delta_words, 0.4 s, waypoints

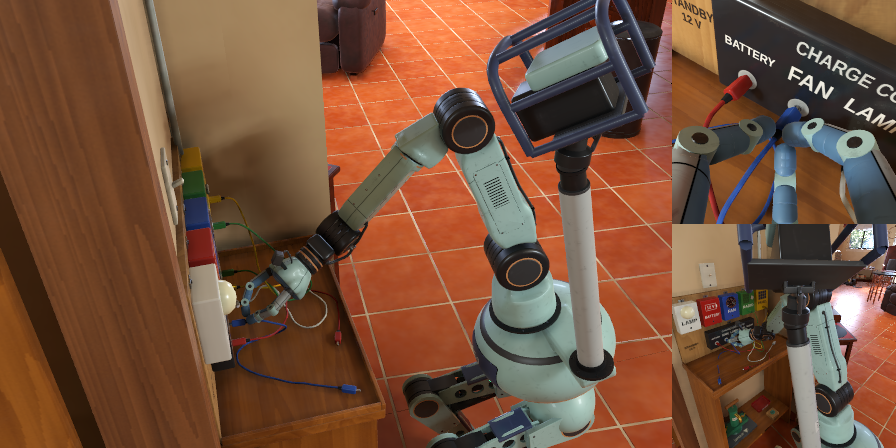R -222 882 1010, -75 42 -52, -45 24 86, 10, tips 0 -16 146, 6 4 143, -13 9 146. Base. Camera 966, -3 55 83, 100 5 0

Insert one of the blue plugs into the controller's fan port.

R right 2 away 2 tipnear 2 cw 1 tipleft 3 open 6t500500501i508505504m499499500
